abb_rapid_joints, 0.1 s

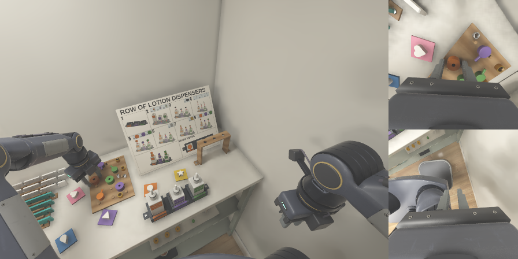R joints -14 -36 -3 132 -21 89 14, 170 -269 240, 0 0 -100, 0 -100 0, 20. L joints 10 41 -6 87 -21 49 51, 516 329 30, 0 0 -100, 78 -62 0, 43. Torso joints 529. Base. Camera 53 -14 697, 71 -13 -69, -17 -98 0
T_ROB_R: MoveAbsJ [-14.4,-36.5,-2.7,131.8,-21.3,89.2,13.7], vmax, fine, tool0;
T_ROB_R: g_MoveTo 19.9;
T_ROB_L: MoveAbsJ [9.9,40.9,-5.9,86.6,-20.7,49.4,50.5], vmax, fine, tool0;
T_ROB_L: g_MoveTo 43.1;
Set_torso [528.8];
Set_base [0.0,0.0,0.0];

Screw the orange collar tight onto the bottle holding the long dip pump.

T_ROB_L: g_MoveTo 21.1;
Set_base [0.1,-0.1,0.0];
